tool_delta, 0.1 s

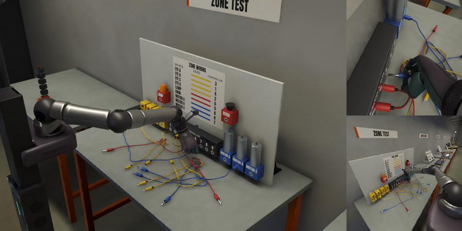R 83 1026 1640, 13 90 41, 46 31 -83, 2, tips 12 35 106, 19 57 108, 6 45 62, -10 44 56, -22 42 51. Base. Camera 1077, -1 45 89, 100 2 0

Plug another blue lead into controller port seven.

R498500499495503509498t504512493i502485491m500500499r500500499l500500499 B500500500
